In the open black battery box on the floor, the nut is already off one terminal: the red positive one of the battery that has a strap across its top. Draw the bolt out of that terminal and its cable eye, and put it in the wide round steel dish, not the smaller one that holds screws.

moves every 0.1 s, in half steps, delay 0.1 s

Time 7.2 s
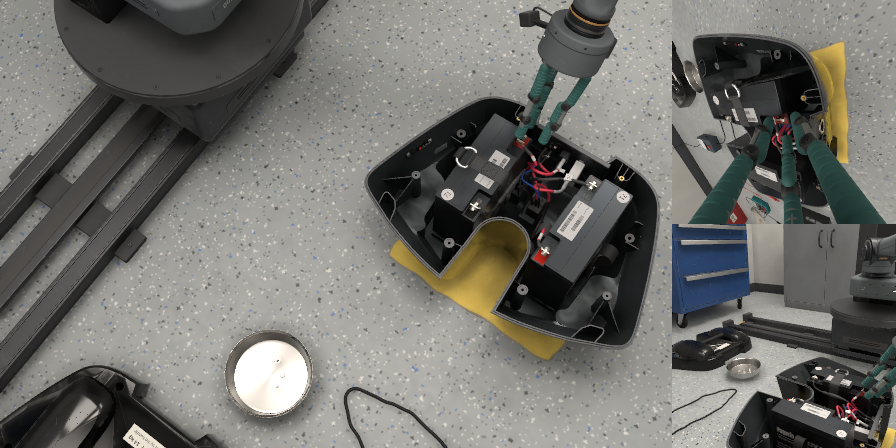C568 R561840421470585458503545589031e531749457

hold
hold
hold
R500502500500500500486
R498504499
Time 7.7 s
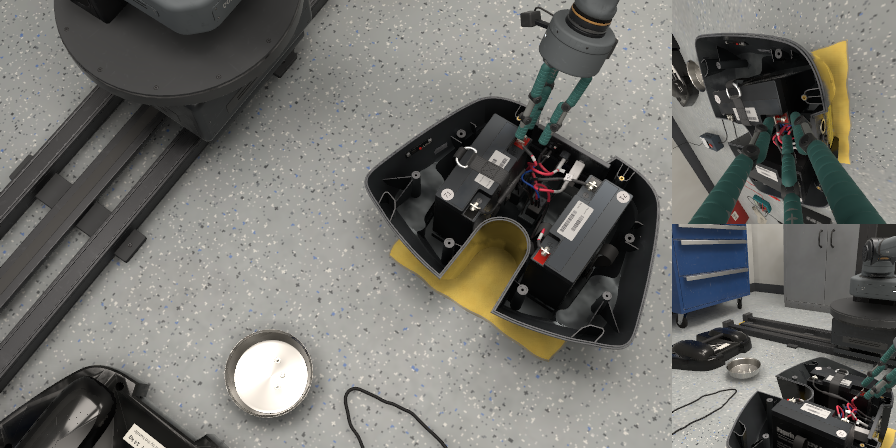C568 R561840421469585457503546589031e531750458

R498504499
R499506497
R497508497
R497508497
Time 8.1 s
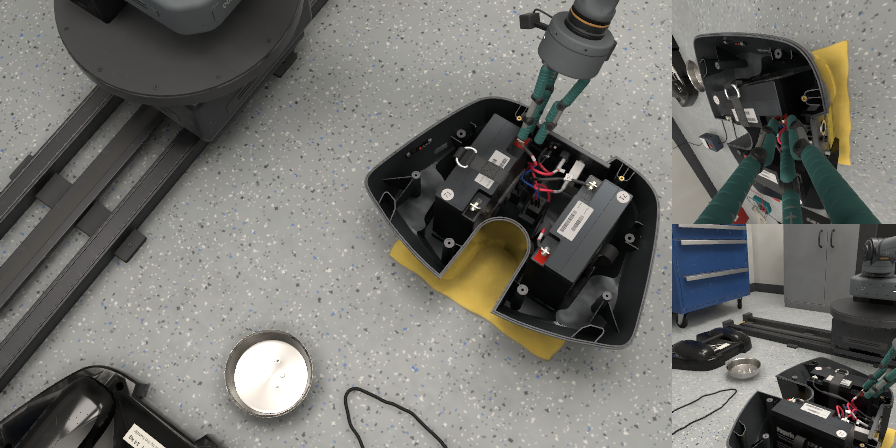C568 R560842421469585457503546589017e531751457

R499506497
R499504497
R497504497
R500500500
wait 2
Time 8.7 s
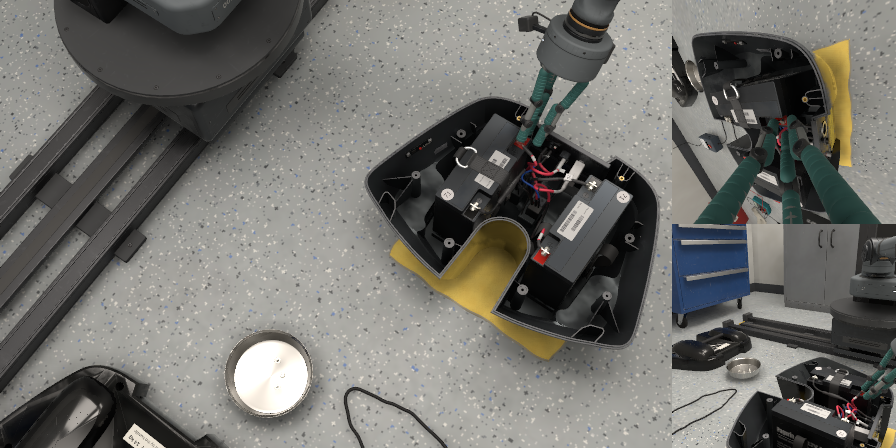C568 R560843420469585457503546589017e531751457

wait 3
R503502503
R504502506
hold
R502500501
hold
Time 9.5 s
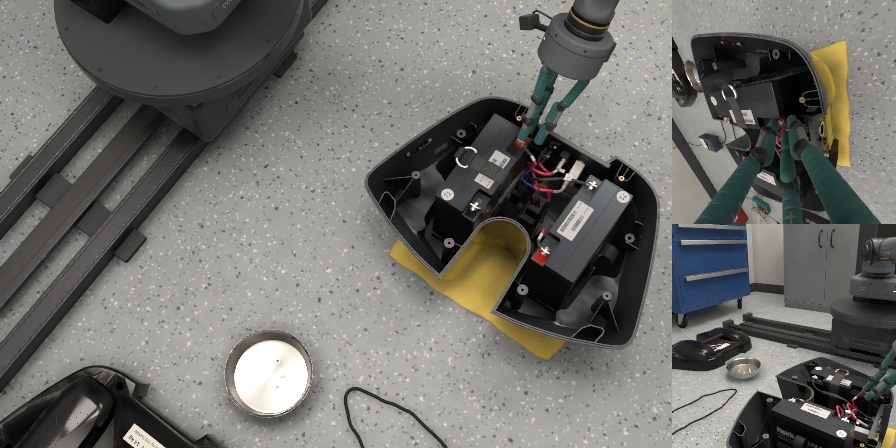C568 R560843421469585457503546589017e531752458

hold
hold
R500500500500500500489
hold
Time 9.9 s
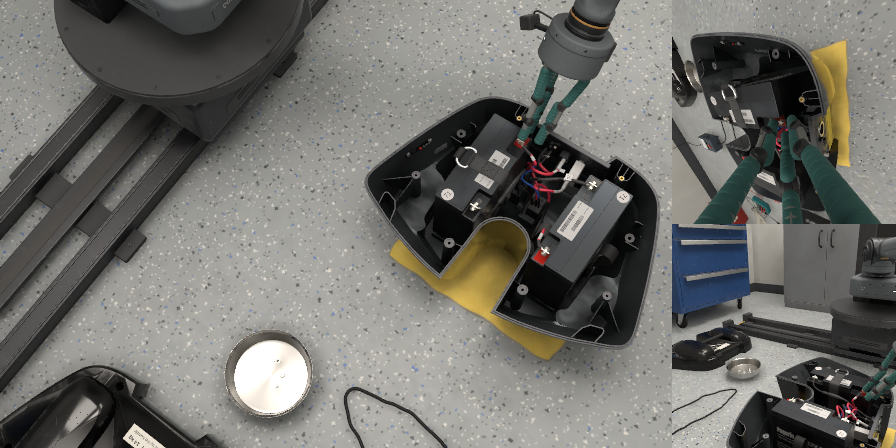C568 R561843421469585457503546589017e532752458

R498502499
hold
hold
hold
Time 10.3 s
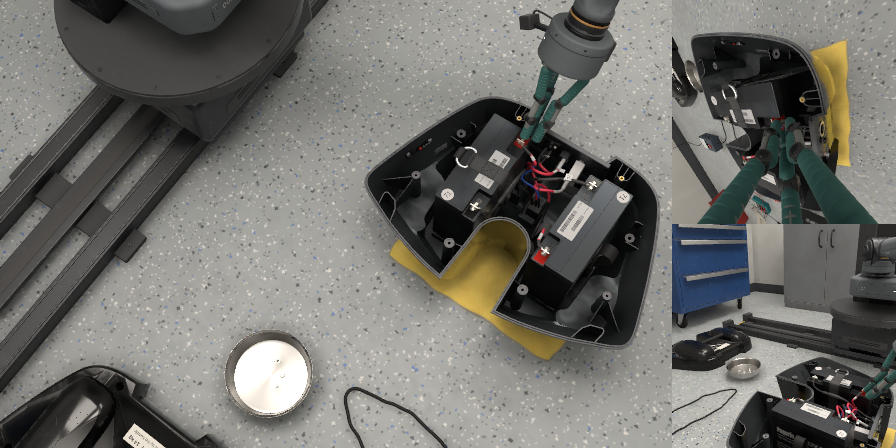C568 R561843421469585457503546589008e531752458

R500504500500500500497
hold
hold
hold
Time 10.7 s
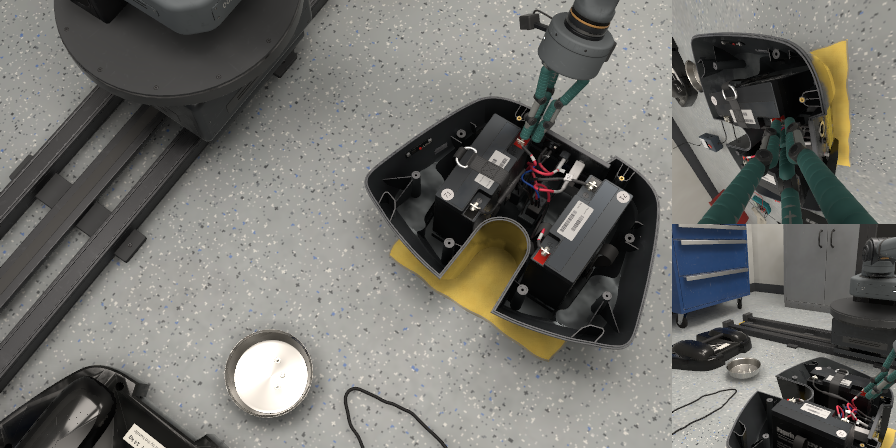C568 R561843421469585457503546589008e532752458

R500502500
R499502502
R501500503
R501496503
R500482500
R495466498
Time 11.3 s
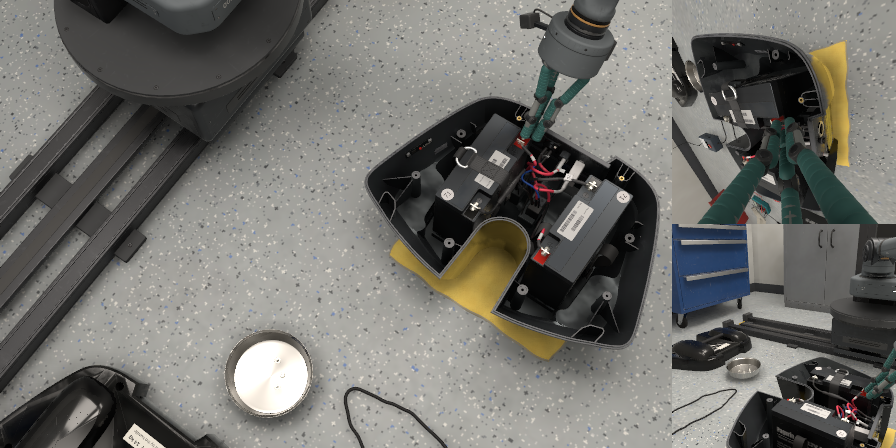C568 R561842422469585457502546589008e532752458

R475460498
R451462498501500498500
R431470487502498496500
R418478473500498496500
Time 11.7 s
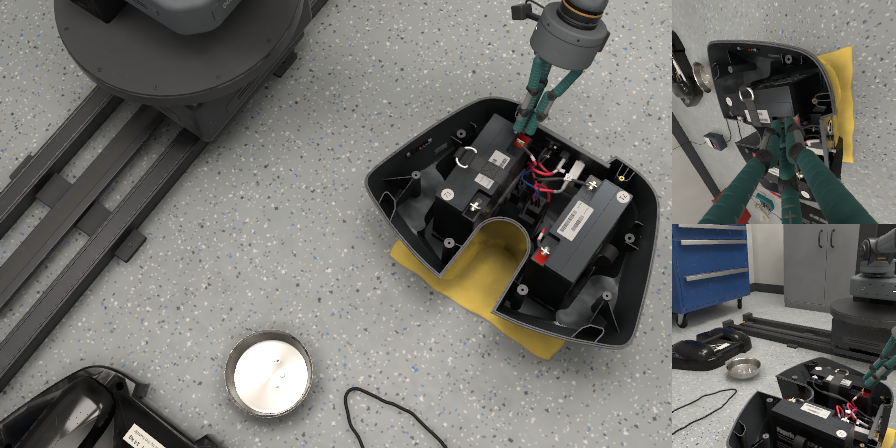C568 R555835421470585457503546589008e527740456

R413488455500498496500
R414494442502498496500
R414496432502498496500
R415496430502498496500
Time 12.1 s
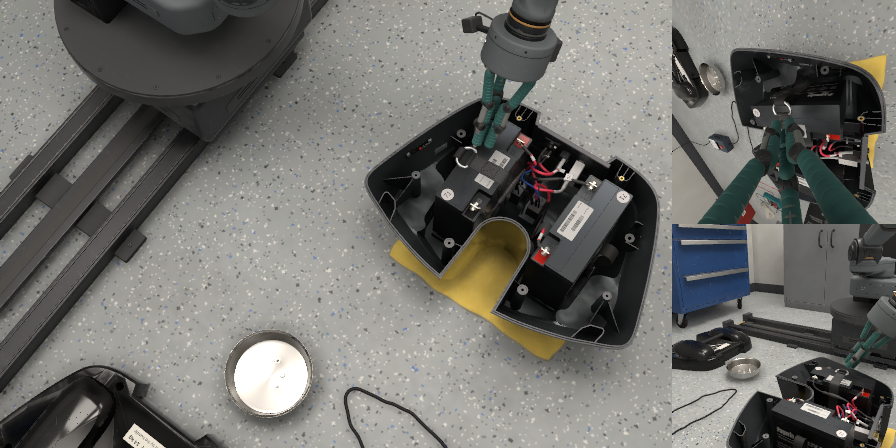C568 R537831412475586456503546589008e514725448

R416498428502498495500
R418498429501498494500
R418496429500498496500
R418498429500498496500
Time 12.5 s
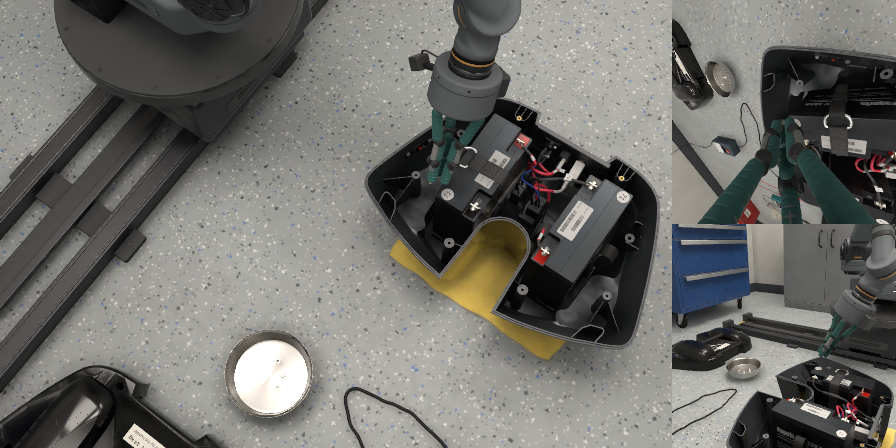C568 R519831397480588456503545589008e500717435

R416502428501498494500
R418504429501496494500
R418508429501496494500
R418512429500498496500
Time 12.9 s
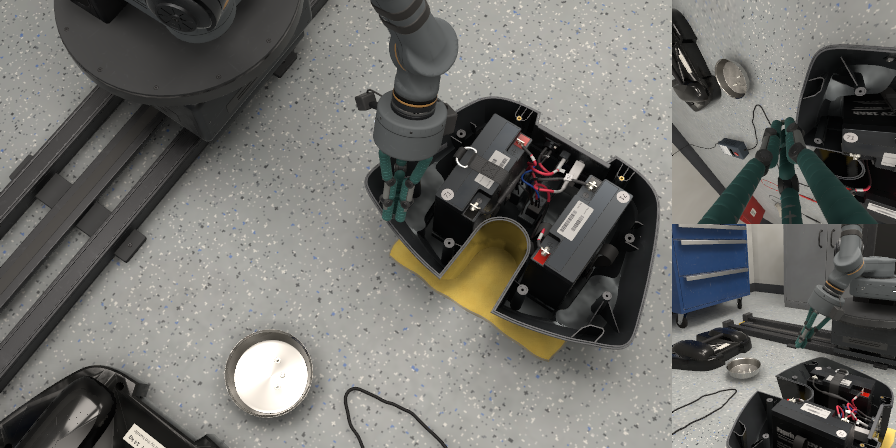C568 R501831381486589457503544590008e485713423

R420516430500498496500
R421520430501496494500
R419526431501496494500
R422528433501498494500
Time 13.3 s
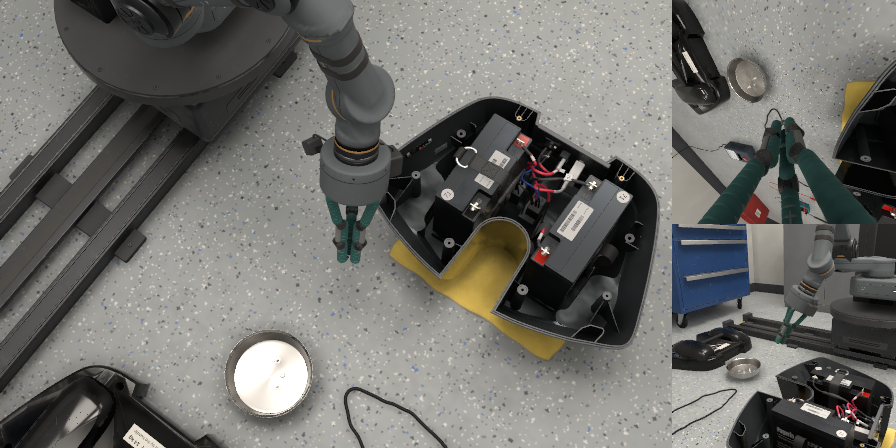C568 R482835366490590457503543590008e469714411

R423532431501498494500
R423534431499496493500
R422536433499496493500
R422538433501496494500
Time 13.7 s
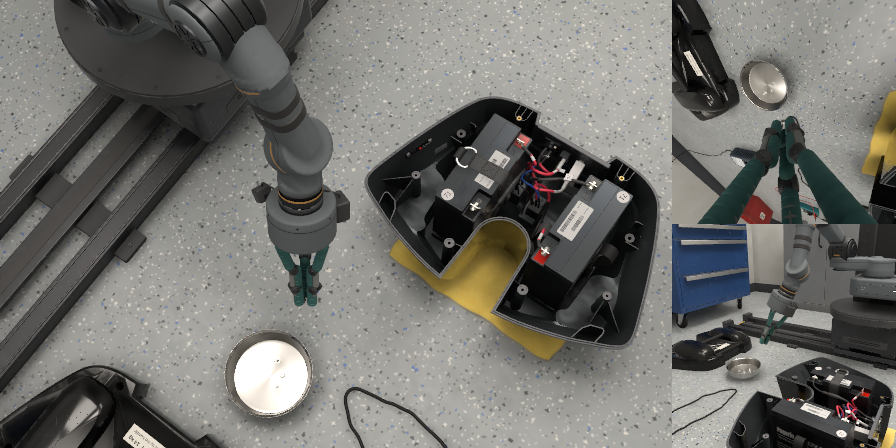C568 R467841353495590458503543590008e452721401

R428542436501498494500
R431546439498498495500
R442552448
R453562458
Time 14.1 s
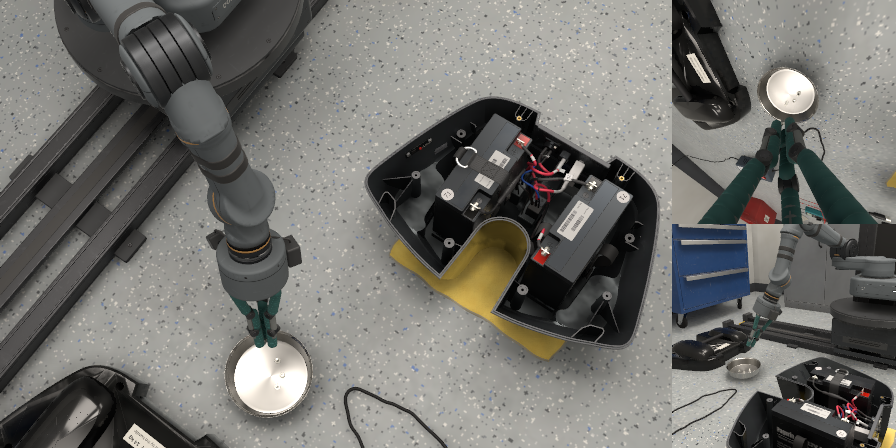C568 R449852338500591458503542591008e435731392

R469568471
R481568483
R495554491
R502538496
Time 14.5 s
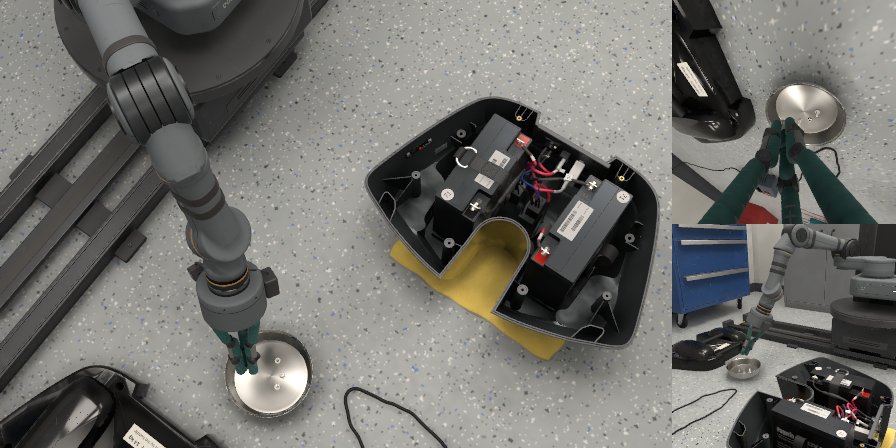C568 R441866332501591458503542591008e429746387

R504520500
hold
hold
hold
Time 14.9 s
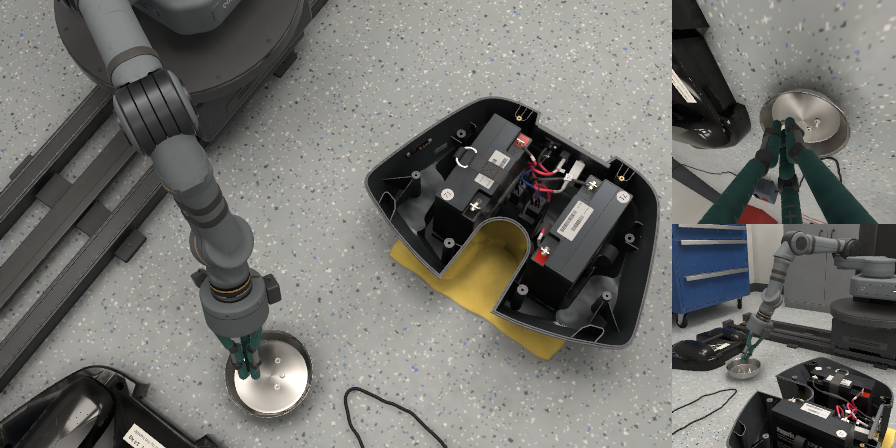C568 R441872331501590457503543590008e429752387

R500502500
R498504504
R499508508
R499508508
R498510505
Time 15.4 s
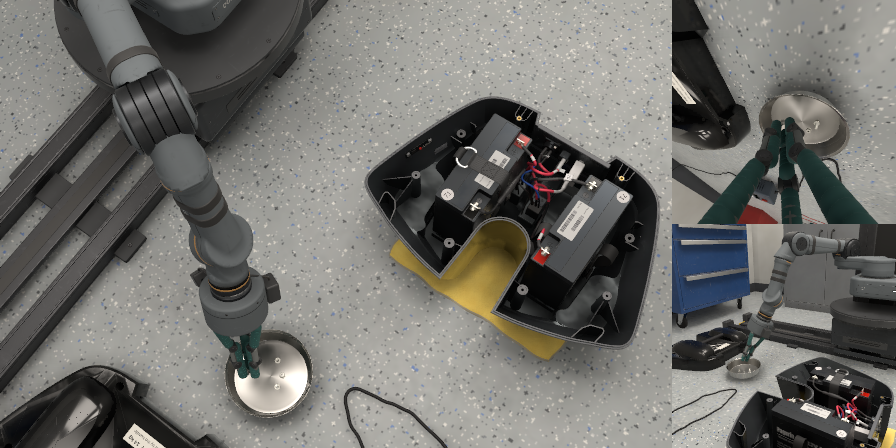C568 R441873332501590457503543590008e429752388

R498510504
R498510504
R499510502
R499512502
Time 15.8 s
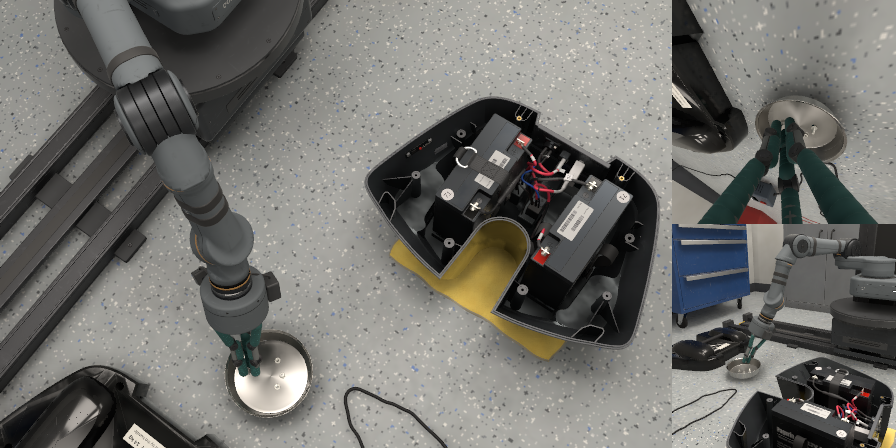C568 R440875333501590457503543590008e428754389

R500512500
R500510500
R500510500
R500510500
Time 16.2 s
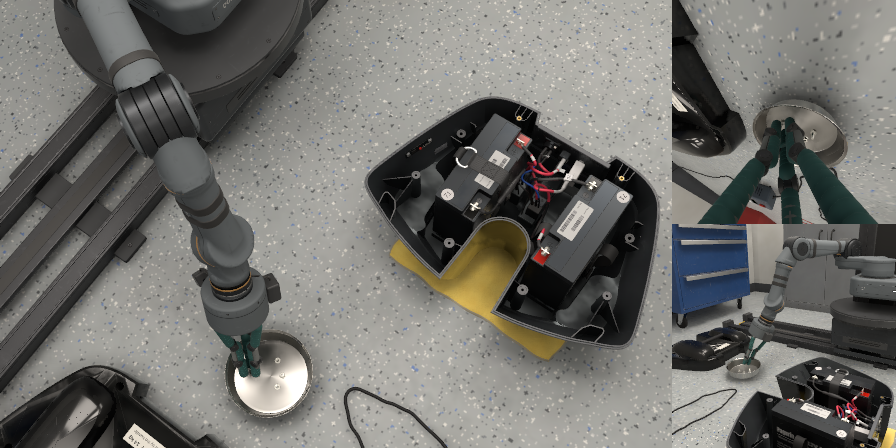C568 R440877333501590457503543590008e428757389

R500508500
R500506500
R500504500
R500504500
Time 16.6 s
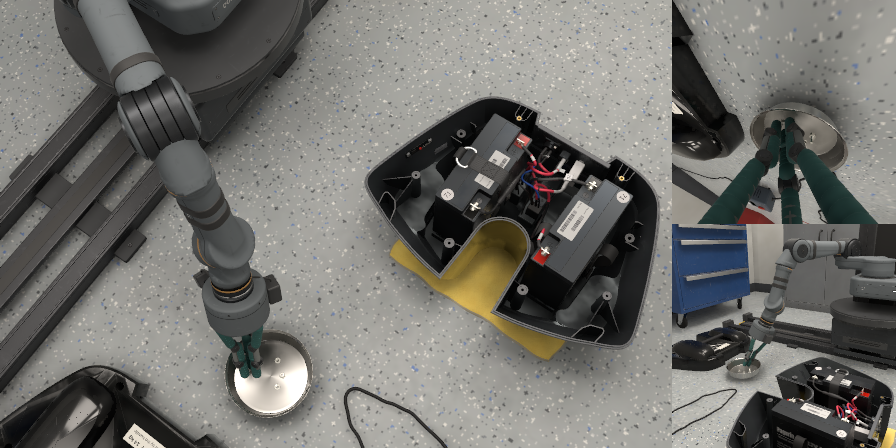C568 R440879333501590457503543590008e428759389

R500504500
R500500500
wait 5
R500500500500500500508
hold
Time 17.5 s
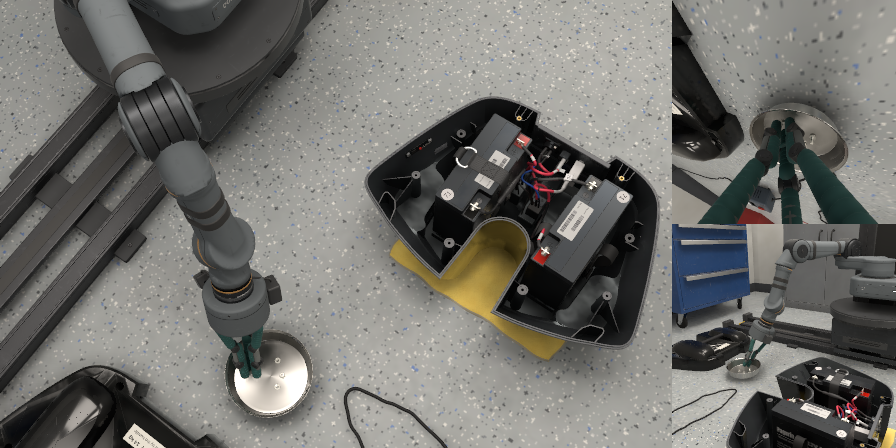C568 R440879333501590457503543590008e428759389

hold
hold
R499502502
R499500502
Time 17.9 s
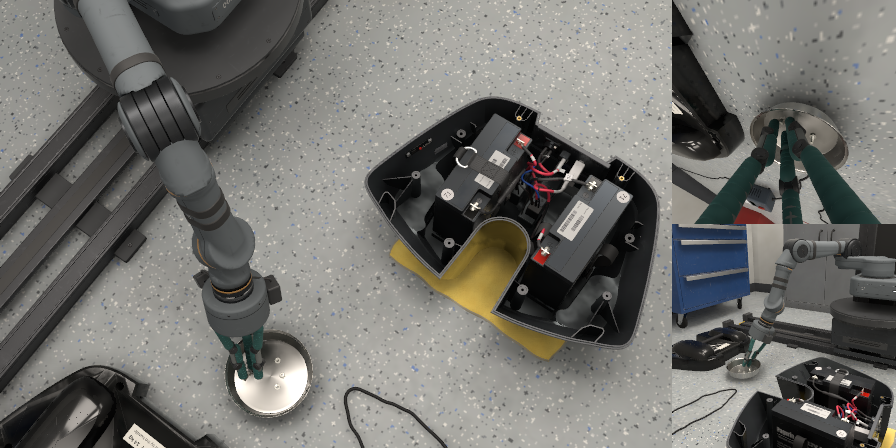C568 R440879333501590457503543590015e428759389

R500498500
R500494500
R500486500
R500470500
